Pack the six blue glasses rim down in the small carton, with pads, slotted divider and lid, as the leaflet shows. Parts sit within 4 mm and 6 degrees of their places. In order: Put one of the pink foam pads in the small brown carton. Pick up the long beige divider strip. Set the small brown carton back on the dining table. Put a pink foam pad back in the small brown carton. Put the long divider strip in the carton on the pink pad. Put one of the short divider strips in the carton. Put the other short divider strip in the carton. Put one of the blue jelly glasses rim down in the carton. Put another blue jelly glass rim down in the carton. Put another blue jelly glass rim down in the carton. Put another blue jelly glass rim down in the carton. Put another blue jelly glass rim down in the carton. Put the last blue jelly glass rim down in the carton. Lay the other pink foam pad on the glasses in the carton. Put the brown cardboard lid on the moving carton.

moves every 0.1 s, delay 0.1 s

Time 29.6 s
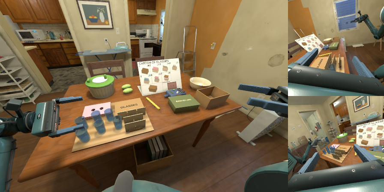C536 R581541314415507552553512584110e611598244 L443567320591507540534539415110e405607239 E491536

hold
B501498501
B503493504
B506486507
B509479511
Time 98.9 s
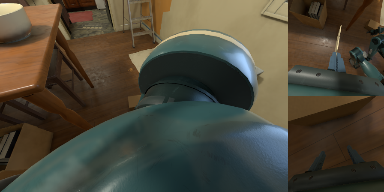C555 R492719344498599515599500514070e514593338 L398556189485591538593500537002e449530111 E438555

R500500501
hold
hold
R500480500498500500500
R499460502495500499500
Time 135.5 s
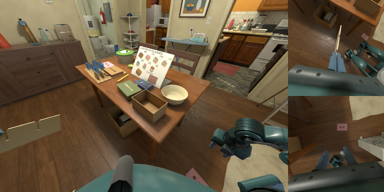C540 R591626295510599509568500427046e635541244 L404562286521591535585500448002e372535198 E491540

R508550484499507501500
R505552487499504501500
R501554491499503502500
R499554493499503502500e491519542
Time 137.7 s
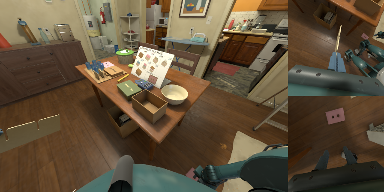C540 R592707282504600503552500414046e616583273 L404562286521591535585500448002e372535199 E491540

B503484500
B504479499
B506475499
B506472499
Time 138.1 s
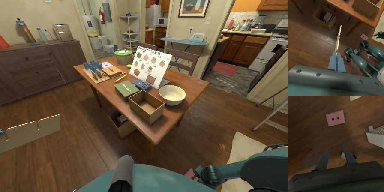C540 R593707283504600503552500414046e616583273 L404562286521591535585500448002e372535199 E491540

B507468500
B507465500
B508464499
B508463499
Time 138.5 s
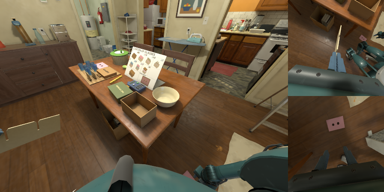C540 R592707283504600503552500414046e616583273 L404562286521591535585500448002e372535199 E491540

B508463499
B507464499
B507466499
B507468500
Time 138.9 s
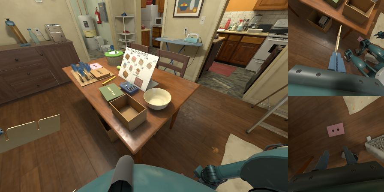C540 R592707282504600503552500414046e615583273 L404562286521591535585500448002e372535198 E491540

B506471500
B505474499
B504478499
B504483500
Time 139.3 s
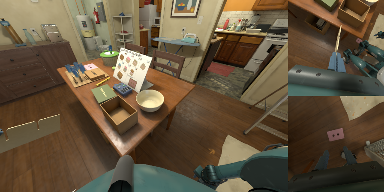C540 R592707282504600503552500414046e615583273 L404562286521591535585500448002e372535198 E491540

B503489500
B501494500
hold
hold
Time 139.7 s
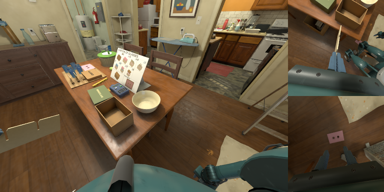C540 R592707282504600503552500414046e616583273 L404562286521591535585500448002e372535198 E491540

hold
hold
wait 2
R500502500 L500502500
R500506500e500506500 L500506500e500506500
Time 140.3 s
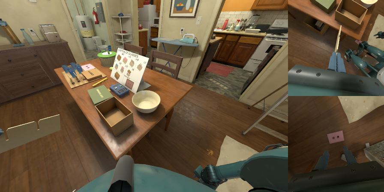C540 R592707282504600503552500414046e616583273 L404562286521591535585500448002e372535199 E491540

R500510500e501510500 L500510500e500511501
R500513500e501514500 L500514500e500516501
R500517500e500517500 L500517500e500518501
R500521500e499521500 L500521500e500519500
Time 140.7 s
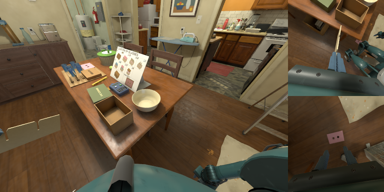C540 R592708282504600503552500414046e615584273 L404562286521591535585500448002e372537198 E491540

R500525500e498524500 L500524500e501520498
R500526500e497525500 L500526500e501521498
R499523500e498523500 L500523500e500521499
R500520500e500520500 L500520500e500519500
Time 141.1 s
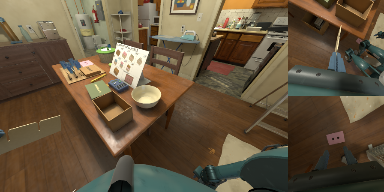C540 R592709282504600503552500414046e615584273 L404563286521591535585500448002e372535198 E491540

R501520500e501520500 L500520500e500520500
R501521500e501521500 L500521500e500522500
R500521501e501521500 L500521500e500522500
R500521501e500522500 L500522500e500522500
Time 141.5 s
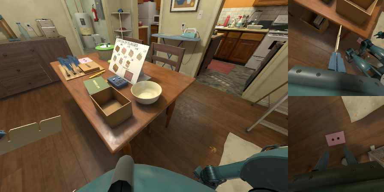C540 R593709282504600503552500414046e615584273 L404563286521591535585500448002e372535198 E491540

R500522500e499522500 L500523500e500522500
R500521499e499521500 L500521500e500521500
R500520500e500520500 L500519500e500519500
R500519500e501520500 L500519500e500520500
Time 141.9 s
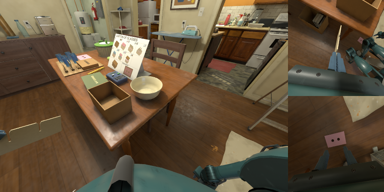C540 R592709282504600503552500414046e614584273 L404564286521591535585500448002e372535198 E491540

R500521500e500521500 L500521500e500521500
R500521500e500521500 L500521500e500521500
R500520500e500521500 L500520500e500521501
R500519500e501520500 L500519500e500521501
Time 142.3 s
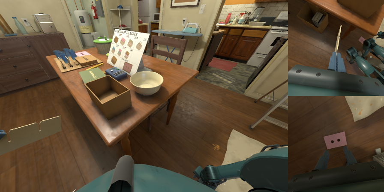C540 R592709283504600503552500414046e615584273 L404563286521591535585500448002e372535198 E491540

R500521500e500521500 L500521500e500521500
R500522500e499522500 L500522500e500521500
R500521500e500521500 L500521500e500521500
R500520500e501521500 L500520500e500521500
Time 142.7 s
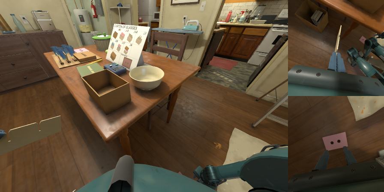C540 R592709282504600503552500414046e615584273 L404563286521591535585500448002e372535198 E491540

R500522500e500522500 L500522500e500522500
R500522500e500522500 L500522500e500522500
R499521500e500522500 L500521500e500522500
R500521500e501521500 L500521500e500522500
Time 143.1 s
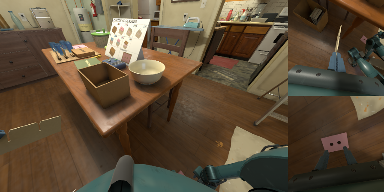C540 R592709282504600503552500414046e615584273 L404563286521591535585500448002e372535198 E491540

R500522500e500522500 L500523500e500522500
R500522500e500522500 L500522500e500522500
R500521500e500521500 L500521500e500522500
R500520500e501520500 L500519500e500521501
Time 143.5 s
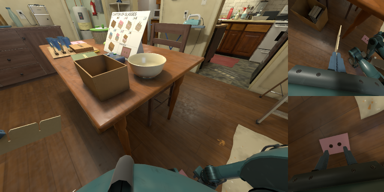C540 R592709282504600503552500414046e615584273 L404563286521591535585500448002e372535198 E491540

R500517500e503518500 L500516500e499522502
R500512500e503514500 L500513500e499519502
R500508500e502508500 L500508500e499512501
L500504500
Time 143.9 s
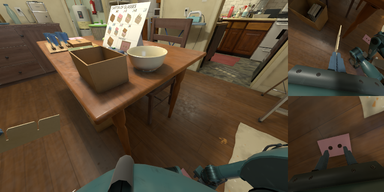C540 R592707282504600503552500414046e616583273 L404561286521591535585500448002e372535198 E491540

R500502500
hold
hold
hold
R491519499501500498500
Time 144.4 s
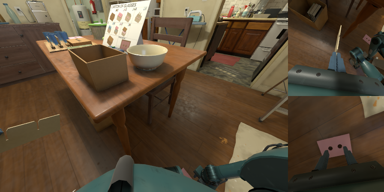C540 R592707283504600503552500414046e616583273 L404561286521591535585500448002e372535199 E491540

R482538498502500496500
R476547496503499495500
R479543496503499495500
R485529497502500497500
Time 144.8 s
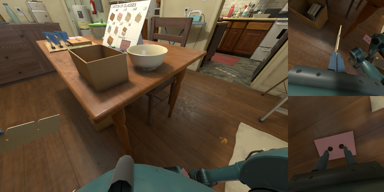C540 R587720282509599505552500415046e605595271 L404562286521591535585500448002e372535199 E491540

R493514499
R499505500501500499500
R499502500
hold
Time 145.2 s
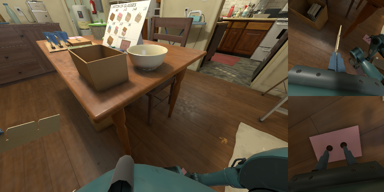C540 R582729281512599507552500415046e597603269 L404562286521591535585500448002e372535199 E491540

hold
hold
R501510498496500504500
R501518496493500508500
R499518493493500509500
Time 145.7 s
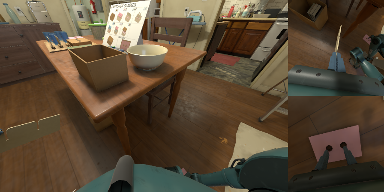C540 R583730281510599505552499415046e595604269 L404562286521591535585500448002e372535199 E491540

R500512497496500506500
R501508508500500503500
R501507510e484507499
R499508505501500500500e490509488
